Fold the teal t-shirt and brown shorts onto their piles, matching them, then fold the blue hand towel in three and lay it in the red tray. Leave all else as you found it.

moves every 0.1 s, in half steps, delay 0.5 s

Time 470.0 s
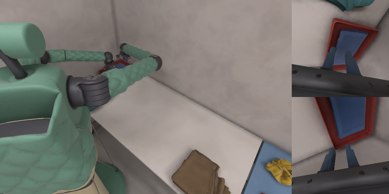C547 R442745615493592538428469562026e512664488 L409744577493592538423470557025e309655492

R496492496 L497496494
L499496496499500499500
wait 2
L497496497
R507494487499500499503 L503494491500498500503
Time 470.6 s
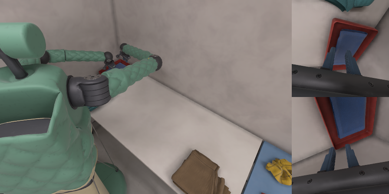C547 R442745615493592538428469562026e511664488 L409744577493592538423470557025e309655492

R521488470 L512488484
R539480451499498499509 L526482473499496496509
R555474434497496497500 L533476463497494494500
R561472425497496497505 L537476458496494496505e534502502
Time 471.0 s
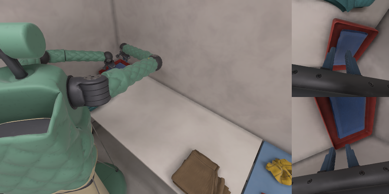C547 R441744615493592538428469562026e512663488 L409745576493592538423471557025e308655492

R562472424497496497500 L539476457496494496500
R562472424496496496506e554476455 L537478456497494494506
R562474421 L537478456497492494500
R558476423496498496505 L535478456494492494505
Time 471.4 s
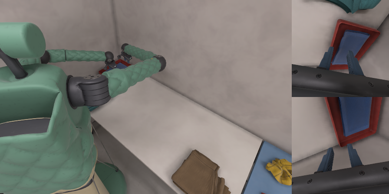C547 R448742607493593537427470561035e518662483 L413742573494593536421473555034e309655493

R561480417496496496500 L536478454494494494500
R561480417496496499506 L536480454497494494506
R562482418494496497500 L537482450497492494500
R559484418496496496505 L537482450497492494505
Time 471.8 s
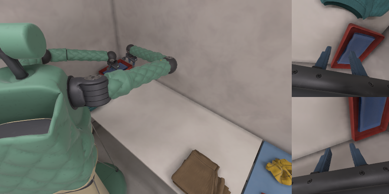C547 R462736591495593535424473560046e534656471 L422738563496594534418477552045e312653493

R558486417497498497500 L536484454494494494500
R559490416497498497506 L535486453494494494506
R558492417494496497500 L533488451496494496500
R557494416494496497506 L536488448496494496506e535508498
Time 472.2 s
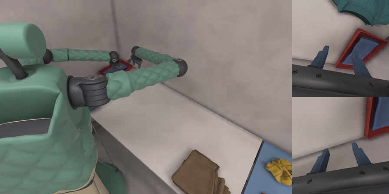C547 R476733573496594533422476559057e548651456 L430734554498595531414482548056e315653493

R555496417496496499500 L535486450494494494500e535508498
R557498413496496499505 L533486449494494494506
R557496413 L532488447494494494500
R555498411496498499506 L532490444493494496505
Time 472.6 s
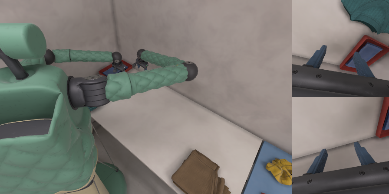C547 R489731555498595530421480557068e559645440 L439731544500596527411488544067e318655493

R555496411496496499500 L532490444494494497500
R552498411496496499506 L530490443494494497506
R549498411 L529490444494494494500
R549498411497498500505e513468429 L526490444494494494506
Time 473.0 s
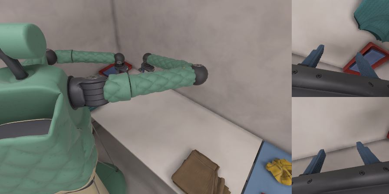C547 R502731537498596527419483556079e567637422 L447729533502597523409492540079e322655493

R548496413496496499500e509472431 L526490444494494497500
R548496410496496499506 L526492442494494497505
R549498409496496499500 L527494440494494494500
R548496407496496499506 L526496439494494494506
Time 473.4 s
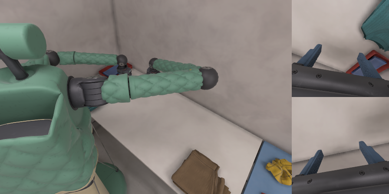C547 R514731518498597525417485554091e572628404 L454727521504598519407497536090e326658492

R547496409 L524494440493494496500
R540498419497498500500e495470445 L522494446494496497500e530508495
R530498440497498500500 L515496459497496497500e527508495
R518496464499498499500 L507498476
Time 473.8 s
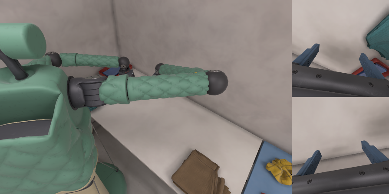C547 R525731499498597522416486552102e574619386 L460726509506599515405501532101e330660491

R505498483 L501498490
hold
hold
hold
